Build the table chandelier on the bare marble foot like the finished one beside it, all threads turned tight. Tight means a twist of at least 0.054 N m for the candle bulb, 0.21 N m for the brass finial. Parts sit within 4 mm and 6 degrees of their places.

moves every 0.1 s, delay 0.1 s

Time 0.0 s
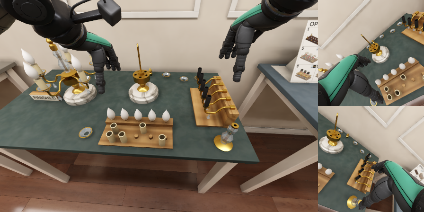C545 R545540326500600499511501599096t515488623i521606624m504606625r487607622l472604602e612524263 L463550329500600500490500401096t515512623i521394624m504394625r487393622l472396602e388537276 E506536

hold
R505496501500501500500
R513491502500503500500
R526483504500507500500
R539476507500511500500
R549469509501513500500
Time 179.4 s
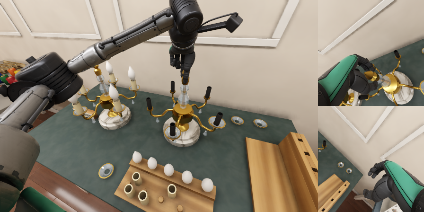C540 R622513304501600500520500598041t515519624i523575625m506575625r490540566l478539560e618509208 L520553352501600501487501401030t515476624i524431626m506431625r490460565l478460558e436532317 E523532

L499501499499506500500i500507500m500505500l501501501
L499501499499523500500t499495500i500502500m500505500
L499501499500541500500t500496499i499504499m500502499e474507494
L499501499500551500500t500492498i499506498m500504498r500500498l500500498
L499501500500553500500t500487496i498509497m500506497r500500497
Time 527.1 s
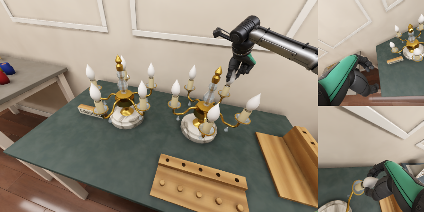C540 R585566379498600499582502558028t515525624i524567625m507568624r490541557l478541552e605530290 L391513320500600501504501400044t515482624i524424625m506424625r490460566l479461559e379516231 E486532

Rt502512497i499494498m500496499
R500500501499499500500t501505499i500497499m500498499
R500500500499497500500t499500500i500500501m501500500r500499501l500499501
R500500500499482501500t500499500i500501500m500501500
R500501499500461501500t500499500i500502500m500502500
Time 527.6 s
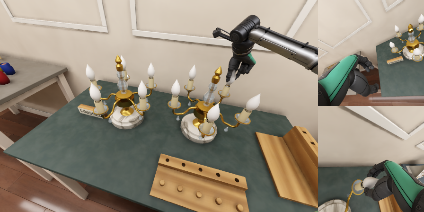C540 R585566379499600497580503561030t515524624i524568626m506569625r490541557l478541552e605530290 L391513320500600501504501400044t515482624i524424625m506424625r490460566l479461559e379516231 E486532

R500501499501446502500t500498500i500502500m500503500
R501500498501442502500t500496500i500504500m500504500
R501498499502442502500i500505500m500504500r500500502l501500502e516501479
R500499499502444502500r500499506l501498503
R500499500502444502500l501499505
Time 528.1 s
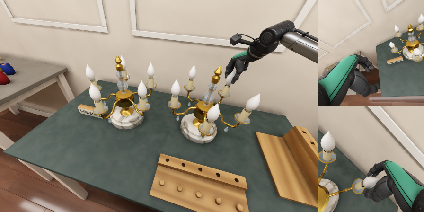C540 R585567379499600495508505600038t515520624i524573626m506573625r490541558l478541553e614532279 L391513320500600501504501400044t515482624i524424625m506424625r490460566l479461559e379516231 E486532

R501500500501444502500
R501499501502445503500r500500502l500500503
R500499500502447503500r500500502
R500499500501455502500l500500502
R499499500501473501500r500500502
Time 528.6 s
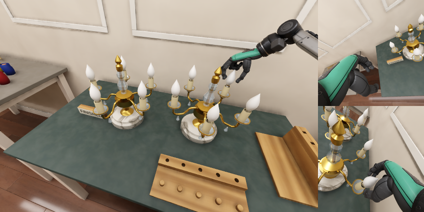C540 R585567379498600497417500556041t515519624i524575626m506574625r491540565l479539558e608533286 L391513320500600501504501400044t515482624i524424625m506424625r490460566l479461559e379516231 E486532

hold
hold
R501500499500500499500
R501500499t500504500i500495499m500497500
R501500499500501500500t500505500i500494499m500496500
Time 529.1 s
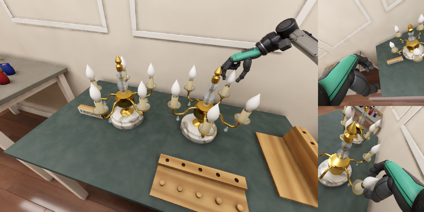C540 R585567379498600497410500543040t515519624i524574626m506574625r491540566l479539560e602533292 L391513320500600501504501400044t515482624i524424625m506424625r490460566l479461559e379516231 E486532

R501499499501502500500i500495500m500496500
R501499499501503500500t500504500i500497500m500496500
R501499500500509500500t500502500i499500500m500499500e510496489
R501500500499528499500t500507498i499498499m500497499r499501498l500500498
R500500500499545499500t501512497i499495499m500495498r500500497
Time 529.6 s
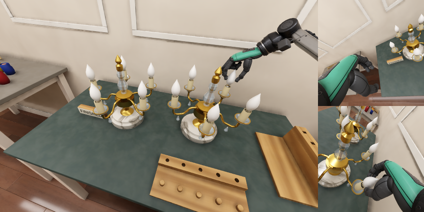C540 R586566379499600497415500552030t515524624i524569625m506570625r490540566l479539560e605532289 L391513320500600501504501400044t515482624i524424625m506424625r490460566l479461559e379516231 E486532

R500500499499553499500t501512497i499494499r500500497l501500497
R499500499499555499500i499493499m500494499r500500497
R499500500499555499500t501511498r500500497l501501498
R499500501499555499500r500500497l500500498
R499501501499556499500t501512497r500500497l500500498
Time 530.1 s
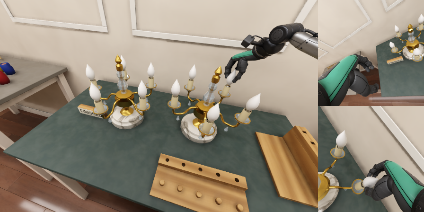C540 R586566378499600497491503600028t515526624i523568625m506569625r490540561l479540556e616532277 L391513320500600501504501400044t515482624i524424625m506424625r490460566l479461559e379516231 E486532

R500501501499558499500
R500501501499558499500r500501497l500501498e478493527
R500501501498556498500
R500500501498538498500
R500501500499517499500r499501499l500501498
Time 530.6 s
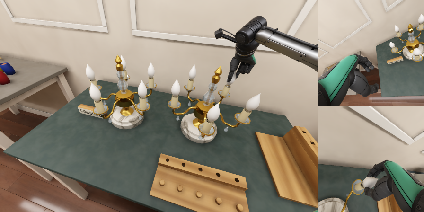C540 R585566379498600498572503569028t515525624i523568625m506568625r490541558l479541553e608530287 L391513320500600501504501400044t515482624i524424625m506424625r490460566l479461559e379516231 E486532

hold
hold
R501501500499499500500t501510498i500496499m500496499r500501499
R500501501498494500500t500504499i500498499m500498499r500501500
R500501501499475501500t500499500i500501500m500501500r500499500
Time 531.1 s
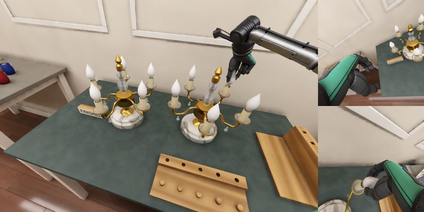C540 R585567379499600498581502559028t515525624i524568625m506568625r490542556l478542551e605530290 L391513320500600501504501400044t515482624i524424625m506424625r490460566l479461559e379516231 E486532

R500501500500455502500t500499500l500500501
R501501498501444502500t500499500i500502500m500502500
R501500498502442502500t500498500i500503500m500503500
R500499499502443502500t500496500i500504500m500504500
R500499500502444502500e506500491
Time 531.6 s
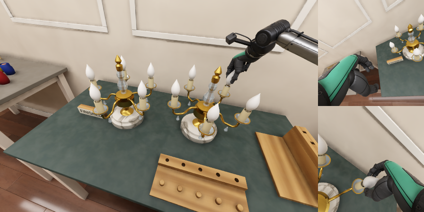C540 R585567379499600496522505597033t515523624i524571625m506571625r490541557l478542552e614532279 L391513320500600501504501400044t515482624i524424625m506424625r490460566l479461559e379516231 E486532

R500498500502444502500m500502500r500500503l500500501
R500498500502444503500i500501500r500499504l501497503
R500499500501445503500m500501500r500501505l501498504
R500499501502447502500r500500505
R499499501502459502500r500500504
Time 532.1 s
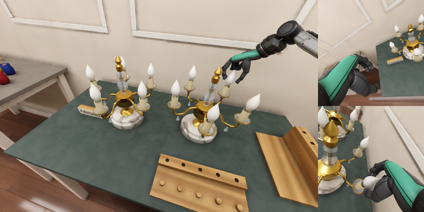C540 R586567379498600496425502566040t515520624i524574625m506574625r490541561l478539555e611533284 L391513320500600501504501400044t515482624i524424625m506424625r490460566l479461559e379516231 E486532

R499500500501479501500r500499503l500500502
Rr500500502
hold
Rr500500501l501500502
hold
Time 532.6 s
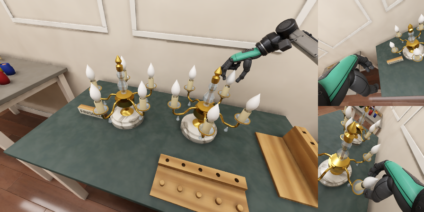C540 R585567379498600497410500543040t515519624i524574625m506575625r490540566l478539558e602533292 L391513320500600501504501400044t515482624i524424625m506424625r490460566l479461559e379516231 E486532

Rt500502500i500498500m500498500
R500500500500501500500t500505500i500496500m500495500
R500499499501502500500i500496500
R500499499501503500500t500504500i500496500m500495500
R500499499500506499500t501500500i499500500m500499500
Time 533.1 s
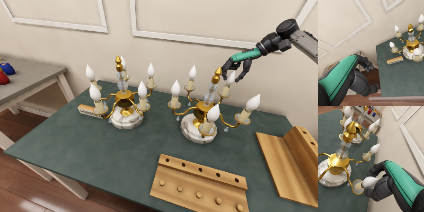C540 R585567379498600497410499544032t515524624i524570625m506570625r490540566l479539559e603533291 L391513320500600501504501400044t515482624i524424625m506424625r490460566l479461559e379516231 E486532

R500500500499523499500t501506499i500498500m500498499r500500499l500500499e520499479
R500500500499542499500t501511497i499495499m500495498r500500497l500500497
R500500499499553499500t501513497i500494499m500494498
R500500499500555499500r500500497l501500497
R499500500500555500500t501512497i499493498m500493498r500500497
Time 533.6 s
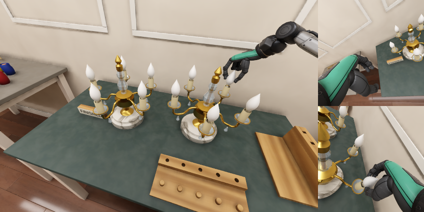C540 R586567379499600497451502587028t515526624i524569625m507569625r490540563l479539556e613533281 L391513320500600501504501400044t515482624i524424625m506424625r490460566l479461559e379516231 E486532

R499500501499555500500r500500497l501501498
R499500501499556499500r500500497l500501498
R499500501499557499500e487493518
R499500501499558499500r500501497l500500498
R500500502498558498500
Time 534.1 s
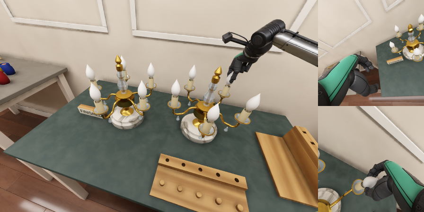C540 R585567379498600498545503589028t514526624i523568625m507568625r490540559l479540553e613531280 L391513320500600501504501400044t515482624i524424625m506424625r490460566l479461559e379516231 E486532

R500500501498542498500
R500500501499520499500t503514497m499495499r500501499l500501499
hold
hold
R501500500499499500500t502512497i500495499
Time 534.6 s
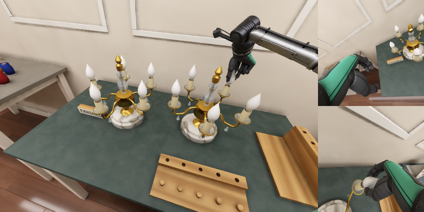C540 R585567379498600498581502558028t515525624i523568625m506568625r490541557l478541551e605530290 L391513320500600501504501400044t515482624i524424625m506424625r490460566l479461559e379516231 E486532

R501501500498495500500t500506499i500498500m500498499
R501501499499476501500t499500500i499500500m500501500
R500501499500455501500t499499500i500501500
R501500498501444502500t500498500i500502500m500502500
R501500498501442502500t500498500i500502500m500502500e521502473
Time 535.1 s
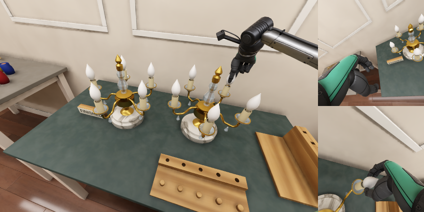C540 R585567379499600496551504586031t515524624i523569625m506569625r490541557l478541551e610531284 L391513320500600501504501400044t515482624i524424625m506424625r490460566l479461559e379516231 E486532

R500500499501442502500t500497500i500503500m500503500
R499498500502443502500
R500499500502444502500m500502500r500500501l500500501
R501499500502445503500t500499500i500501500m500502500r500500503l500499504
R500499500501446503500t500499500i500501500r500499503l500499503
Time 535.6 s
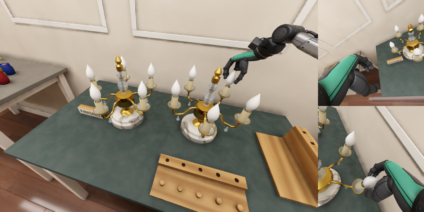C540 R586567379500600496455503589037t514521624i523573625m506573625r490541558l478541552e615533278 L391513320500600501504501400044t515482624i524424625m506424625r490460566l479461559e379516231 E486532

R500499500501448502500i500501500m501502500r500497504l501498503
R499499500502459502500r500499505l501498503
R499500500501478501500t501499500i500501500
Rr500501503l500500502
hold
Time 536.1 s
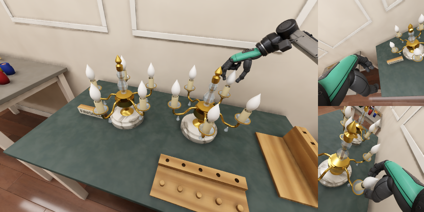C540 R585567378498600497410500543040t515520624i524574625m507575625r491540564l479538557e603533291 L391513320500600501504500400044t515482624i524424625m506424625r490460566l479461559e379516230 E486532

Rl500500502
Rr499500501
Rt500502500i500498500m500498500l500500501
R500500500501501500500t500504500i500496500m500495500
R500499500501503500500i500496500
R500499500501503500500t500503500i500496500m500495500
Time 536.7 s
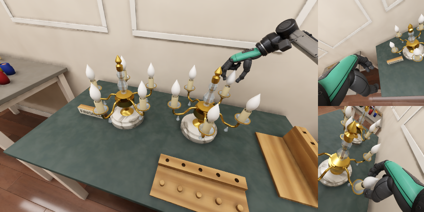C540 R585567378498600497410500543038t515520624i523573625m507574625r490540566l479539559e603533291 L391513320500600501504501400044t515482624i524424625m506424625r490460566l479461559e379516231 E486532

R500499500500506500500t500503500i500496500
R500500500500523499500t500503500e521498479
R500501500499543499500t500502500i500499500
R500501498499553500500t500508499i500498500m499497499r500501498l500501498
R500500499499555500500t501513497i499495499m499494498r500500497l501500497
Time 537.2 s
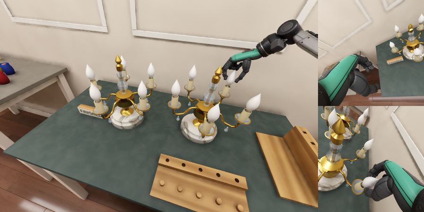C540 R586567379499600498422501563030t515523624i524568625m507569625r490540566l478539559e611532283 L391513320500600500504500400044t515482624i524424625m506424625r490460566l479461559e379516230 E486532

R499501500499555499500l501501497
R499501501499555499500t502513497i499492498m500491497r500500497l501501497
R499501501499556499500r500500497
R499501501499557499500r500500497l500500498e486494519
R500501501498558498500m500492498r500501497l500500498
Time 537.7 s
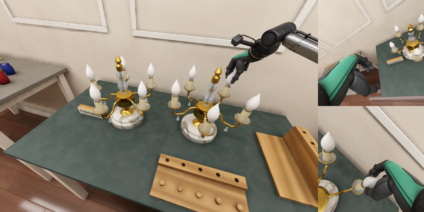C540 R585567379498600498508503600027t515526624i524568625m506568625r490540562l479540555e615532278 L391513320500600501504501400044t515482624i524424625m506424625r490460566l479461559e379516231 E486532

R500501502498557498500
R500501501499542498500m500493498r500501497l500501498
R499500501499520499500t502512497i499494499
Rt502511498i499495499m500494498r500501498l500501498
R501501500499501500500l500501499
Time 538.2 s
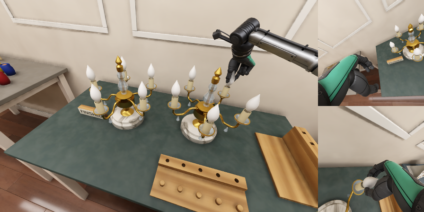C540 R585568379498600498581502558027t515525624i524567625m506567625r490541557l478541552e605531290 L391514320500600501504500400044t515482624i524424625m506424625r490460566l479461559e379516230 E486532

Rt502510498m500495499r500501499
Rt501509498i500496499m500496499
R499501500500499499500t500504499i500498499m500498499
R499501500500497499500t500499500i500501500m500500499
R500501500500482500500m500501500
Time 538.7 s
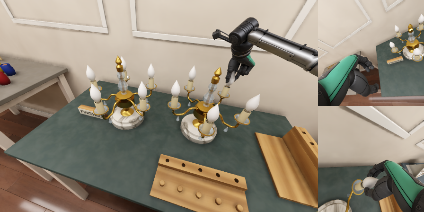C540 R585568379499600498582502558028t515524624i524568625m506568625r490542556l478542551e604531290 L391514320500600501504501400044t515482624i524424625m506424625r490460566l479461559e379516231 E486532

R500501500500460501500t500498500i500502500m500502500e523501476
R500501498500446502500t500498500i500502500m500502500
R500499498501442502500t500496500i500504500m500504500
R501498499502443502500i500504500m500505500r500499504l500499501
R501498500502445502500t500498500i500503500l501497504
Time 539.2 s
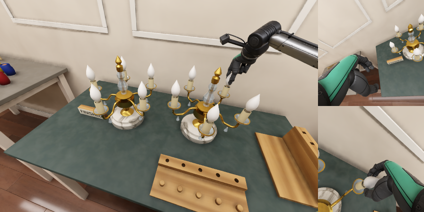C540 R585568379499600496528504596035t515521624i524571625m506571625r490542556l478542551e613532280 L391513320500600501504501400044t515482624i524424625m506424625r490460566l479461559e379516231 E486532

R501499500502446502500r500499507l501498504
R500499500502447502500i500501500r500499505l501499506
R501499500502447502500r500499505e485500521
R501499500501448502500r500500502l500500503
R500498501501452501500r500500501l500500502
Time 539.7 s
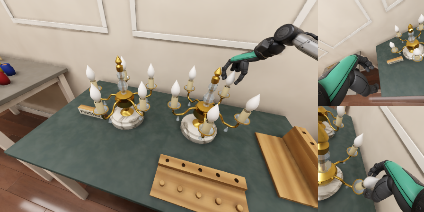C540 R585568379499600497438502578041t515519624i524574625m506575625r490540564l479539558e612533281 L391513320500600501504501400044t515482624i524424625m506424625r490460566l479461559e379516231 E486532

R499499500501469501500r500500501
R499500500501487500500
hold
hold
hold
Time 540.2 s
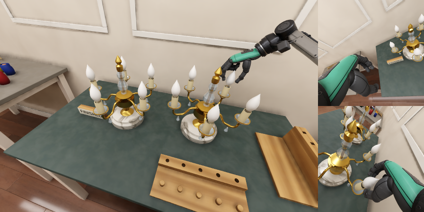C540 R585568379499600497409500542041t515519624i524575625m506575625r490540566l479539560e603533292 L391513320500600501504501400044t515482624i524424625m506424625r490460566l479461559e379516231 E486532

hold
R500499500500502500500t500505500i500495500m500495500
R500498500500503501500
R501499499500503501500t500504500i500495500m500495500
R501500499500506500500t500504500i500496500m500496500
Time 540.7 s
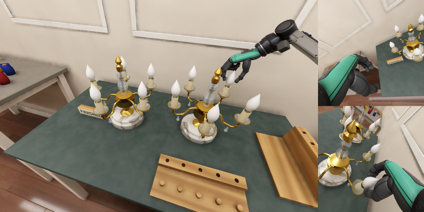C540 R585568379498600497410500544034t515522624i524571625m506571625r490540566l479539560e603533291 L391513320500600501504501400044t515482624i524424625m506424625r490460566l479461559e379516231 E486532

R500500500499523499500i500498500m500498500
R500500500499542499500t501508498i499496499m500497498r500500498l500500498e530500468
R500500499499553499500t501514497i499494499m500495498r500500497l501500497
R500500499499555500500i499494498r500500497
R499500500499555500500t501513497i499492498m500493498r500500497l501501497
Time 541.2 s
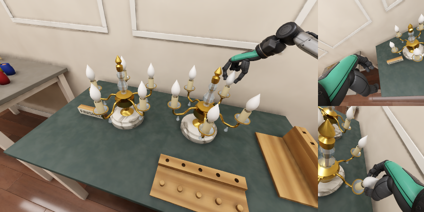C540 R585568379499600497443502582028t515525624i524568625m506569625r490540564l479539558e613533281 L391513320500600501504501400044t515482624i524424625m506424625r490460566l479461559e379516231 E486532

R499501501499555499500m500492498r500500497
R499500501499556499500r500500497l500500498e494494509
R499500501499557499500r500500497l500500498
R499501501498558499500
R499501502498558499500m500494498r500501497l500501498
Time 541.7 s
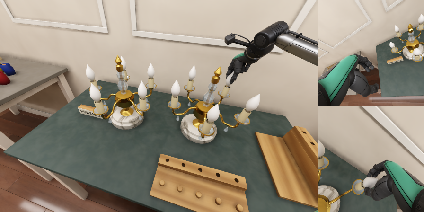C540 R585568379497600498536503593027t515525624i524568625m506568625r490540560l479540554e613531280 L391513320500600501504501400044t515482624i524424625m506424625r490460566l479461559e379516231 E486532

R500500501498542498500t502512497i499494498l500501498
R500500500499520498500i499494499
Rr499501499l500501499
R500500500499501500500t502513497
R500500500r500501499
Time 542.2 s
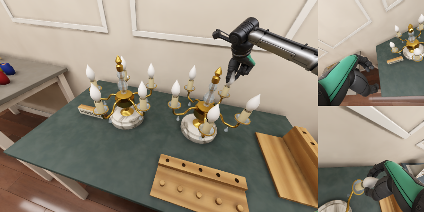C540 R585568379498600498582502558028t515525624i524567625m507568625r490541557l478541552e605530290 L391513320500600501504501400044t515482624i524424625m506424625r490460566l479461559e379516231 E486532

Rt501511498i499495499m499495499
R500501500500499500500t501505499i500498499m500498499
R500501500500497500500t500499500i500501500m501500500
R500501500500482501500t500499500m501501500e512498488
R499501500500461502500t500498500i500502500m500502500
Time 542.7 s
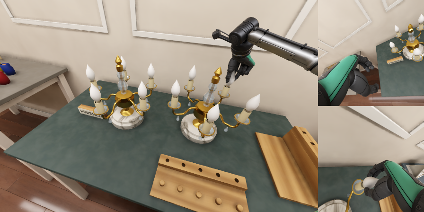C540 R585568379498600498581503558029t515524624i524568625m506568625r490542556l478542551e605530290 L391513320500600501504501400044t515482624i524424625m506424625r490460566l479461559e379516231 E486532

R500501499501446502500t500498500i500502500m500502500
R501500498502442502500t500496500i500504500m500504500
R501498498502443502500t500496500i500505500m500504500r500498503l501498502
R501498499502445502500t500498500r500498506l501497503
R500498500503446502500l500498505
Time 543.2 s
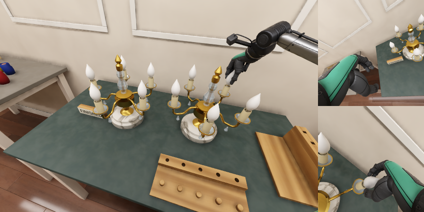C540 R585568379498600496509504600039t515520624i524573626m507573625r490541557l479541552e615532278 L391513320500600501504501400044t515482624i524424625m506424625r490460566l479461559e379516231 E486532

R501499501502447502500e493500509
R501499501502447502500r500500502l500500503
R500498501502448502500r500500502
R500500500502452502500r500500502l501500502
R499500500501469501500r500500502
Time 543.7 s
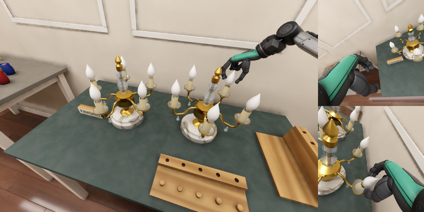C540 R585567379498600497425501566041t515519624i524575625m507574625r490540563l479539557e609532285 L391513320500600501504501400044t515482624i524424625m506424625r490460566l479461559e379516231 E486532

R499500500501487500500l500500502
R501499499r500500502
hold
hold
hold
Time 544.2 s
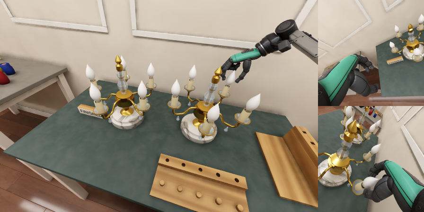C540 R585567379498600497409499542041t515519624i524575625m507574625r491540566l479539560e603532292 L391513320500600501504501400044t515482624i524424625m506424625r490460566l479461559e379516231 E486532

R500500500500501500500t500505500i500495500m499495500
R500499500500503500500
R500499500500503500500t500504500i500495500m500495500
R500499500500507500500t500501500i500499500m500499500
R500500500499524499500t500503499i500498499m500499499r500500499l500500499
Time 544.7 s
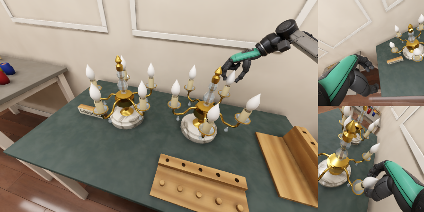C540 R585567379498600497411499545032t515523624i524570625m506569625r491540566l479539560e604532291 L391513320500600501504501400044t515482624i524424625m506424625r490460566l479461559e379516231 E486532

R500501499498542499500t501509498i499496499m500497499r500500497l501500498e530499468
R500500498499552499500t502514497i499494499m500495498l501500497
R499500499499555499500t502512498r500500497
R498500500499555499500t502512497i499493498m500494498r500500497l501500497
R498501501499555499500i499492498m500493498r500500497
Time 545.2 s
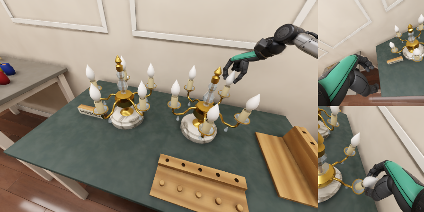C540 R585568379498600497460503592028t515526624i523569625m506568625r491540563l479539557e614532278 L391513320500600501504501400044t515482624i524424625m506424625r490460566l479461559e379516231 E486532

R499501501499556498500r500500497l500500498
R499501501499557498500r499500497l500500498e486493519
R499501501498558498500
R500500501498557498500r500501498l500501498
R500500501499542498500
